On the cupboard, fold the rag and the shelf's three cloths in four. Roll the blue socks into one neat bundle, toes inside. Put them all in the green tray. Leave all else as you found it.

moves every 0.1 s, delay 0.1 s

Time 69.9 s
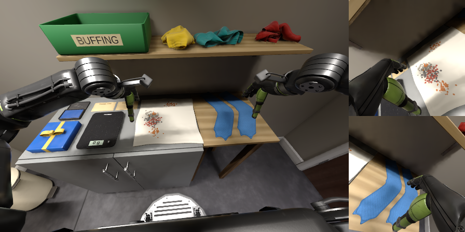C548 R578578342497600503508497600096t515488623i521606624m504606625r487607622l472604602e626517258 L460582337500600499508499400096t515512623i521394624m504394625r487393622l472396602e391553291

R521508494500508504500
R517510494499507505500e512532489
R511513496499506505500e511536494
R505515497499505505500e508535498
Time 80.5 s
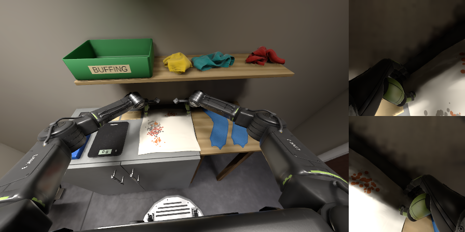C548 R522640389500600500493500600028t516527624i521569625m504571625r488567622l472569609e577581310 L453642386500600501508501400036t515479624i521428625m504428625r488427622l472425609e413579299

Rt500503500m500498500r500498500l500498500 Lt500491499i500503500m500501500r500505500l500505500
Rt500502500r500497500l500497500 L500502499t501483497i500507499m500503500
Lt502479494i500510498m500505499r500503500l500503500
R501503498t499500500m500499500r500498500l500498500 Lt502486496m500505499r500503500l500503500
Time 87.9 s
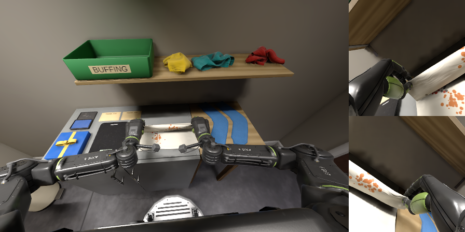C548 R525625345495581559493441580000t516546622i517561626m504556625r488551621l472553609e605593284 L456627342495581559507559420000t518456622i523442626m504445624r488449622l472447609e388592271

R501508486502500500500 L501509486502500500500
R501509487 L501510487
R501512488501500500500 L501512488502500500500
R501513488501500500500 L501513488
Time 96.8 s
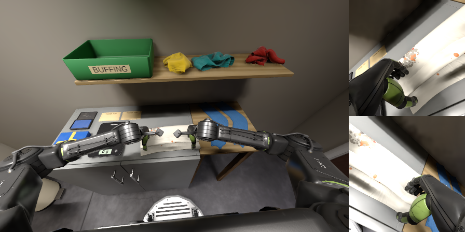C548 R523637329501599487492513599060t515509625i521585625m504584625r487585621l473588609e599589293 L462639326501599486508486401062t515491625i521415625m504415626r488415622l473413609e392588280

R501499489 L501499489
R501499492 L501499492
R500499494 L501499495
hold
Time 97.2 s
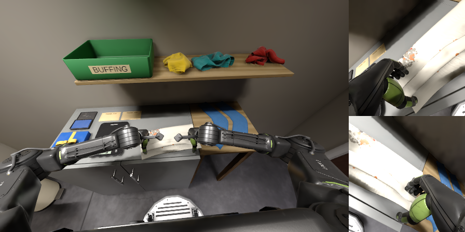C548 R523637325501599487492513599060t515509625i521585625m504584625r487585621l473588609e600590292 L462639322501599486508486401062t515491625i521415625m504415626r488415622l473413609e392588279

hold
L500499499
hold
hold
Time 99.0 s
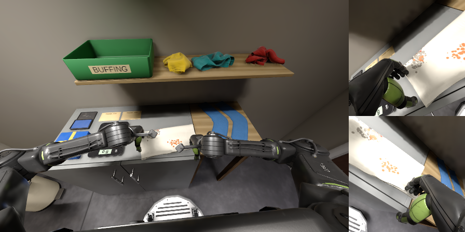C548 R524636315501599487492513599060t515509625i521585625m504585625r487585621l473588609e603590289 L457629321501600490508490401062t515491625i521415625m504415626r488415622l473413609e386583276

R512484500503500500500 L483489495504500500500
R515482500506500501500 L485490496504500500500
R516482500507500501500 L486492497503500500500
R513486501506500501500 L490494497503500500500
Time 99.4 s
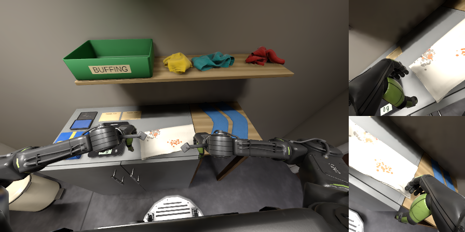C548 R529629314501600492492508599060t515509625i521585625m504585625r487585621l473588609e608586287 L449624319501600497508497400062t515491625i521415625m504415626r488415622l473413609e379578269

R509491501504500500500 L494496498
R504495500 L497498499
R501498500
L500499499
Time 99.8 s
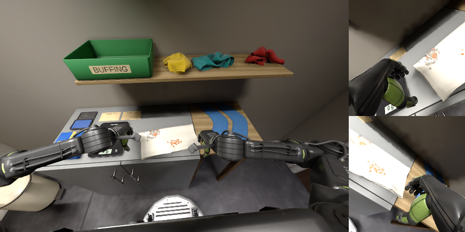C548 R533625315500600498492502600060t515509625i521585625m504585625r487585621l473588609e612583284 L446622319501600500508500400062t515491625i521415625m504415626r488415622l473413609e376577265

hold
R501499499
R504498501 L503499499500501500500
R509496503 L506499500500503500500
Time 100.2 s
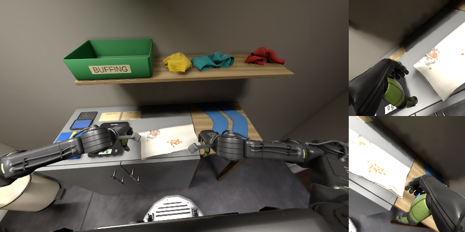C548 R534625315500600498492502600060t515509625i521585625m504585625r487585621l473588609e612583284 L446622319501600500508500400062t515491625i521415625m504415626r488415622l473413609e376576265

R516494505 L511499502500506501500
R523491507 L516500502501508501500r500502500l500502500
R530488508 L520500503501510500500t501494500i500503500m500502500
R535486508501500501500 L523500504500513500500t500498500m500503500
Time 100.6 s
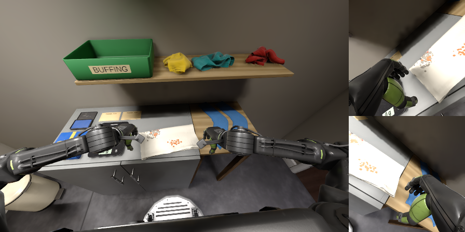C548 R542622318500600498492502600060t515509625i521585625m504585625r487585621l473588609e618578279 L451622320500600500498500400061t515491625i521415625m504415626r488416622l473414609e378578268

R538485509 L526500504500515500500t501491500i500505500
R540484511 L528501505500515500500t500501500i500501500e512502517
R541484513 L530501506500516500500e514501519
R540484513501501500500 L531500506500517500500t500501500i501500500r500503500l500503500e515502519
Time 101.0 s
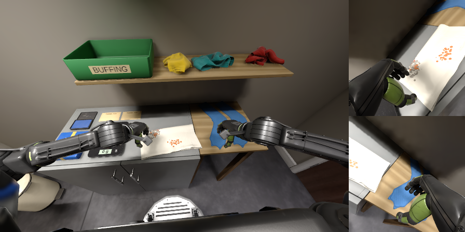C548 R559616323500600499492501600060t515509625i521585625m504585625r487585621l473588609e628564264 L463623323500600500475500403053t515486625i521419625m504417626r488417622l473415609e383580275

R538485511 L531501505501517500500t500499500i500501500m500502500e516503518
R535485510 L530501506501516500500
R531486509501500500500 L529501506500516500500i500501500
R526489507 L528501506500515500500
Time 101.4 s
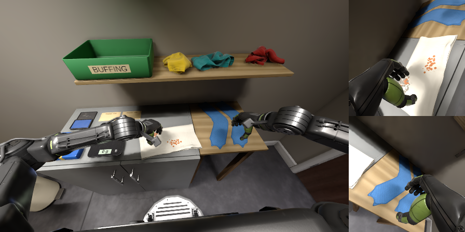C548 R573610328499600499492500600060t515509625i521585625m504585625r487585621l473588609e632553251 L475623325500600500454500411053t515487625i521419625m504419626r488419622l473418609e390580283

R518493505 L527502507500515500500
R511495503 L528503507500515500500r500502500l500502500
L530504509501515499500t500494499i500503499m500502499
R500498499 L532504511501516499500t500498500i500503500m500503500r500502500
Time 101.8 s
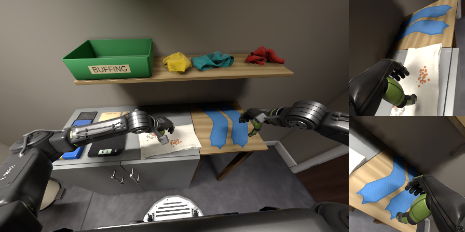C548 R582607330499600500492500600060t515509625i521585625m504585625r487585621l473588609e632549246 L490625329499600500432500427052t515486625i521420625m504419626r488420622l473419609e399581291

L533505511500517500500t500492499i500505500m500503500
L534506511500517500500t500501500i500500501m499500500e529495518
L533507512500517500500i500499500m499500500
L530507511501516500500
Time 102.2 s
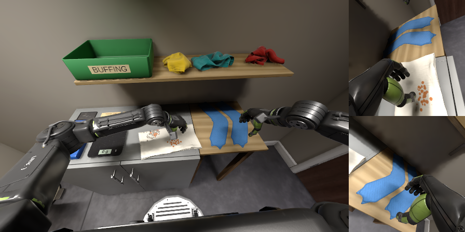C548 R582607330499600500492500600060t515509625i521585625m504585625r487585621l473588609e632549246 L503628334500600500417500444043t515481624i521424625m504422625r488422622l473420609e411580298

L527507509501514499500
L523506508500512499500t500497500i500503500m501504500r500503500l500504500
R499498499 L518507506500511500500t500493500i500504500m501502500
L513507503501509500500t500497500i500503500m500503500r500503500
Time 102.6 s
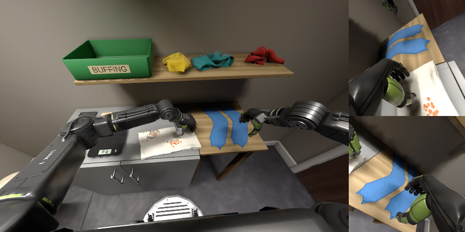C548 R582607330499600500492500600060t515509625i521585625m504585625r487585621l473588609e632549246 L517632339500600500406500465043t515482624i521424625m504424625r488423622l473422609e423580303

L509507501501506499500t500491499i500505500m500503500
L506508500500505499500t500502500i500500501m500501500
L504508499500505500500i500499500
L502507500500504500500
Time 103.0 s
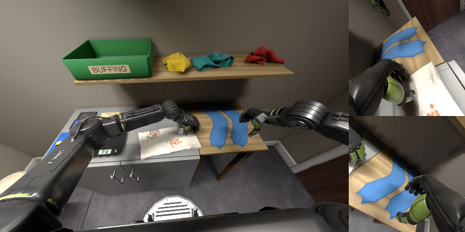C548 R582607330499600500492500600060t515509625i521585625m504585625r487585621l473588609e632549246 L521636340500600500403500475036t515478624i521427626m504426625r488425622l473423609e429582304

L502506499500502500500
L501504499501501500500
hold
hold
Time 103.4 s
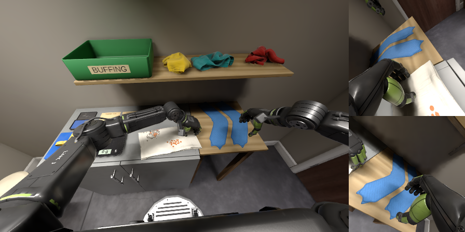C548 R582607330499600500492500600060t515509625i521585625m504585625r487585621l473588609e632549246 L522639340500600501402500478040t515481624i521426625m504426625r488425622l473423609e431583303

L499499499500500500500
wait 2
L499500499
L499501499
L499502499
L500502499
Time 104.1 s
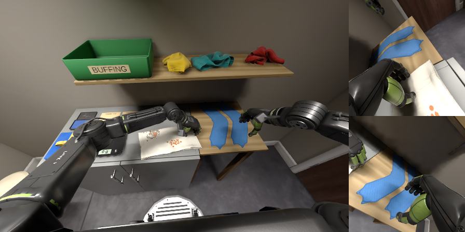C548 R582607330499600500492500600060t515509625i521585625m504585625r487585621l473588609e632549246 L522639340500600500402500478040t515481624i521426625m504426625r488425622l473423609e431583303

L500502499
L499502499
L499502499
L499502499
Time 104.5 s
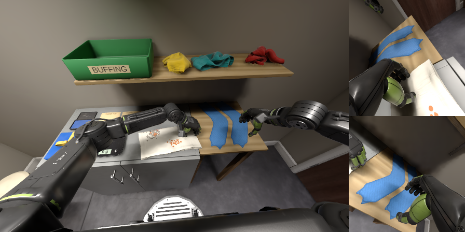C548 R582607330499600500492500600060t515509625i521585625m504585625r487585621l473588609e632549246 L522640340500600501402500478040t515481624i521426625m504426625r488425622l473423609e432584303

hold
L499502499r500503500l500503500
Lt500492499i500504500m500502500r500506500l500506500
L499502499t501484497i500508499m500504499
Lt502479495i500511498m500505499
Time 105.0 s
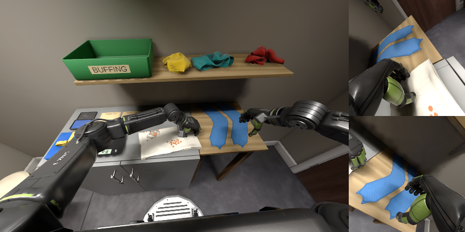C548 R582607330499600500492500600060t515509625i521585625m504585625r487585621l473588609e632549246 L522641340500600501402501478038t515480624i521427625m504427625r488428622l472427609e432584303

Lt502482495i500510498m500506499r500503500l500503500
L498502499t501490498m500505500r500504500l500504500
Lt500499501i500503500r500505500l500505500
L498502499t499503502i500501500r500504500l500504500
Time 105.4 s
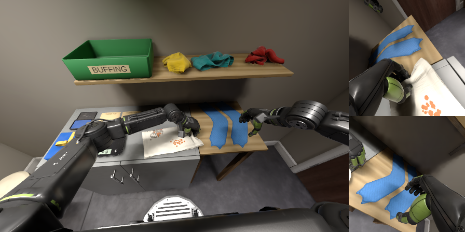C548 R582607330499600500492500600060t515509625i521585625m504585625r487585621l473588609e632549246 L522641340501600501402501478010t517460620i521437624m504434624r488433622l472431609e432585303

Lt499505502i500501501m500501501r500504500l500503500
L498503499t499505502i500500501l500503500
Lt499505502
Lt499505501i500498500m500499500r500499500l500499500
Lt499507502i500496501m500498501r500496500l500495500
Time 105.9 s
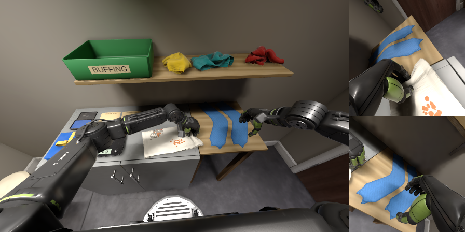C548 R582607330499600500492500600060t515509625i521585625m504585625r487585621l473588609e632549246 L522641341501600501402501479014t516465623i521438625m504436624r488438622l472437609e432585303

L498503498t499508502i500495501m500497501r500494500l500493500
Lt500507501i500495501
Lt500506501i500495501m500497501
Lt500506501i500495501
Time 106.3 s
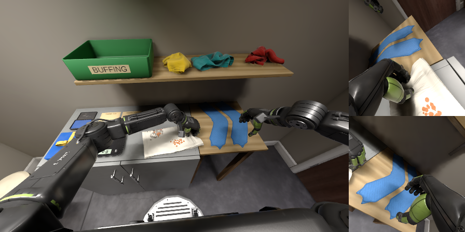C548 R582607330499600500492500600060t515509625i521585625m504585625r487585621l473588609e632549246 L522641341501600501402501478021t515471624i521435625m504434625r488433622l472431609e432585303

L498503499m499497501
Lt500501500i500498500m499499500r500504500l500504500
Lt501494499i500502500m500501500r500506500l500506500
Lt501489498i500505499m500503500
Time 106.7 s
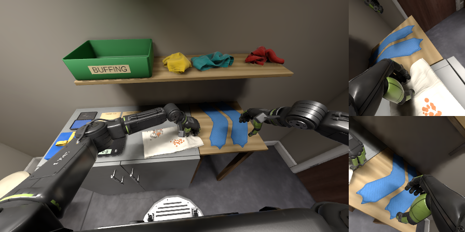C548 R582607330499600500492500600060t515509625i521585625m504585625r487585621l473588609e632549246 L522641341501600501402501478025t515473624i521433625m504433625r488433622l472431609e432584303

Lt502484496i500508498m500504499
Lt502483495i500510498m500504499r500502500l500502500
L498502498t501485495i500509498m500505499r500502500
L498502498t502485494i500510497m500505499r500502500l500502500
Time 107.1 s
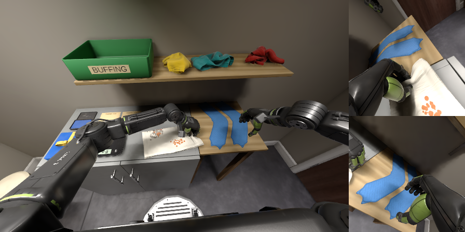C548 R582607330499600500492500600060t515509625i521585625m504585625r487585621l473588609e632549246 L522641341501600501402501478008t516460622i521438624m504436624r488438622l472436609e432585303

Lt502482492i499512496m500506498r500503500l500502500
L498503498t502480490i499514495m501507498l501503500
Lt503478489i499516495m501507498
Lt503477489m500507498r500501500
Lt503476488i500517494m500507497r500502500l500501500
Lt503475487i500518493m500508497l500502500
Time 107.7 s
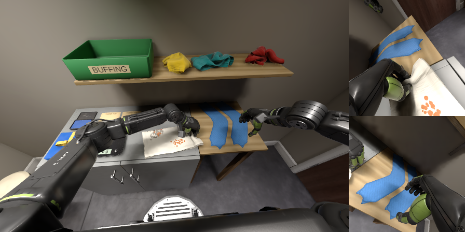C548 R582607330499600500492500600060t515509625i521585625m504585625r487585621l473588609e632549246 L522641340501600501402501478004t516458622i521439625m504440624r488442622l473440609e432585303

Lt503475487i499518493r500502500
Lm500509497
hold
Lt503474487r500501500
Lm501508497l500501500
Li500519493r500501500
hold
Lm501509497r500502499
hold
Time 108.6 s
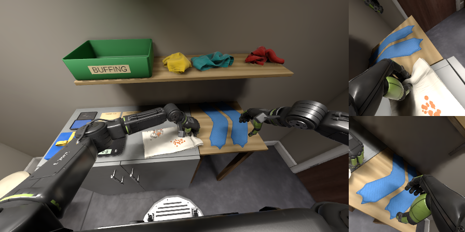C548 R582607330499600500492500600060t515509625i521585625m504585625r487585621l473588609e632549246 L522641341501600501402501478003t516458622i522439625m504440625r488444622l473443609e432585303

Lt502473486m500509496l500501500
Lr500501500
Li497519493
L497503498
L496501498500500499500
L494498498500500497500i500520492m501509496r500501500
L492495498500500496500
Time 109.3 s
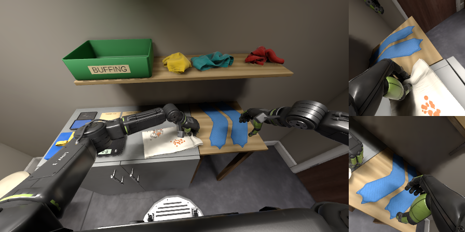C548 R582607330499600500492500600060t515509625i521585625m504585625r487585621l473588609e632549246 L522641340502600501402503479003t515458622i519440625m504441624r488446622l473444609e431585303

L491490497501500494500
L490486496501500492500
L489486496501500492500t504473486
L488487497502500492500l500501500
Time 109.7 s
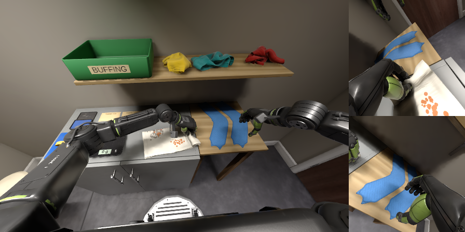C548 R582607330499600500492500600060t515509625i521585625m504585625r487585621l473588609e632549246 L518636339512599502403512479002t515458622i519440625m504441625r488446622l473444609e424586300

L488488496502500492500t504473486
L488488496501500492500
L487488496501501493500
L485488496501501493500i501521492
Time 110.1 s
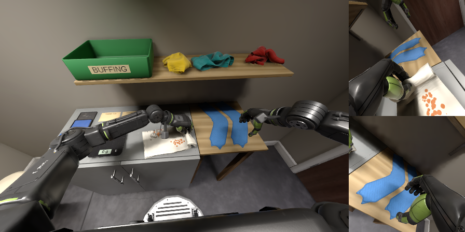C548 R582607330499600500492500600060t515509625i521585625m504585625r487585621l473588609e632549246 L514631338524597505405524479002t515457622i519439626m504441625r488446622l473445609e415588296

L483488496501500493500
L482488495501500493500
L481488495501500493500t503473486m500510496r500501500
L480488495502500493500
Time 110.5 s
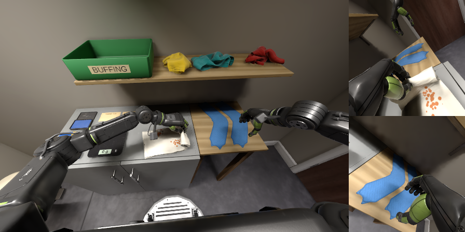C548 R582607330499600500492500600060t515509625i521585625m504585625r487585621l473588609e632549246 L507626337534594507408534480002t517457622i521439626m504441625r488446622l473445609e407589291

L480490495502500493500
L480491495501500493500
L481493495501500493500i498522491
L482495495501500494500m501511495
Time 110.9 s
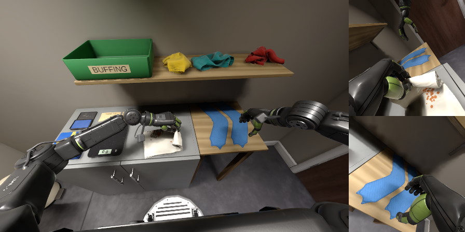C548 R582607330499600500492500600060t515509625i521585625m504585625r487585621l473588609e632549246 L499622335543590509412544481002t517456622i521439626m503441626r488447622l473445609e398591284

L482498495501500494500
L482500495501500494500e488504484
L482501495501500495500
L482502495501500495500
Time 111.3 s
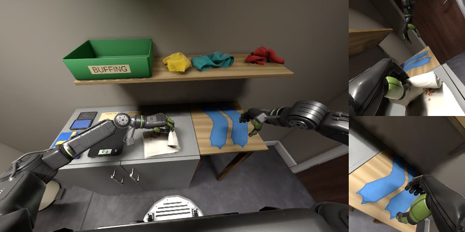C548 R583607330499600500492500600060t515509625i521585625m504585625r487585621l473588609e632549246 L491621333551585511417552482001t515456622i517439626m503441625r488447622l473445609e393593277

L482504495501500494500
L482505496501500494500
L482506496501500495500
L484506495501500496500
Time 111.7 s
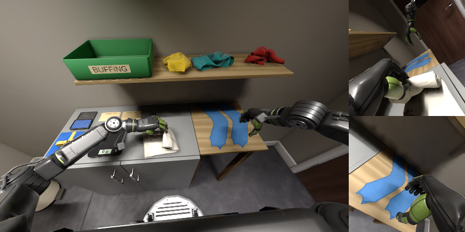C548 R583607330499600500492500600060t515509625i521585625m504585625r487585621l473588609e632549246 L484623332558581513421559483001t515456622i517438626m503441625r488447622l473445609e389596269

L485507496501500496500
L485507496500500497500l500501500
L486507496500500497500
L487507496
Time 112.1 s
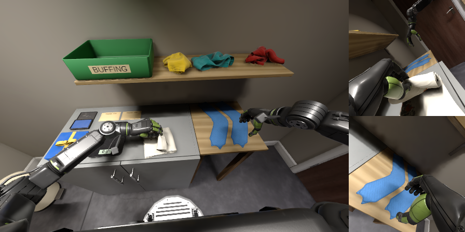C548 R583607330499600500492500600060t515509625i521585625m504585625r487585621l473588609e632549246 L477626330562577513424563483001t515456622i517438626m503441626r488447622l472445609e388599263

L488509496500500498500
L488511497
L488512497501500499500
L489510497501500499500
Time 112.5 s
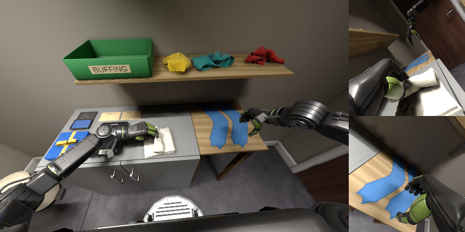C548 R583607330499600500492500600060t515509625i521585625m504585625r487585621l473588609e632549246 L472631329564576514426565484001t515456622i517438626m503441626r488447622l472446609e388602258

L491509497500500499500
L494507498500500499500
L496504499e499499500
hold
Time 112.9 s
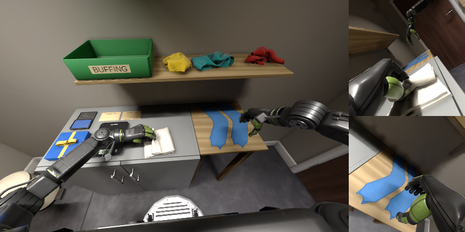C548 R583607330499600500492500600060t515509625i521585625m504585625r487585621l473588609e632549246 L469634329565575514427566484001t515456622i517438626m503441626r488447622l473446609e388603256

hold
hold
L502499499
L504499500
L506499501
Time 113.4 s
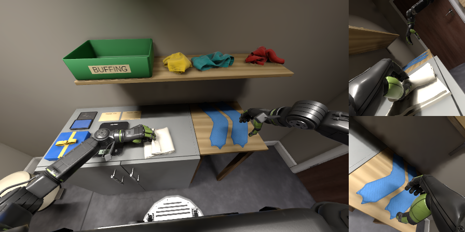C548 R583607330499600500492500600060t515509625i521585625m504585625r487585621l473588609e632549246 L469635329565575514427566484001t515456622i517438626m503441626r488447622l472446609e388603256

L508499501
L507499501
L505499500
L502498499500500501500t503482491i503519493m501509496r500499500l500498500
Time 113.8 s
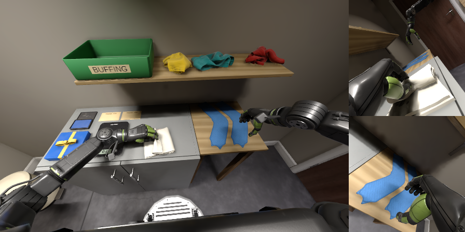C548 R583607330499600500492500600060t515509625i521585625m504585625r487585621l473588609e632549246 L472635329565575514427566484001t515456622i517438626m503441626r488447622l473446609e389604258

L501497499499500502500t501499499i503508497m501502498r500494500l500494500
L499496500499500504500t500511502i503501499m501498499r500492500l499491500
L499495500499499505500t499514502i501498499m501496499r500492500l500493500
L500495499499499506500t498515502i501495499m501494500r500493500l500492500
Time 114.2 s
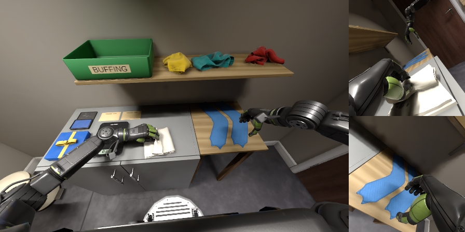C548 R583607330499600500492500600060t515509625i521585625m504585625r487585621l473588609e632549246 L473634329562577513424563484006t516460623i520439626m504440625r488442622l472440609e388602259

L501496499498500508500t499511501i500494500m500494500r500494500l501493500
L501497500498500510500t500506500i500495500m500495500r500494500l500494500
L501497500498500512500t500504500i500494500m500495500r500493500l500493500
L502497499497500514500i500496500l500495500
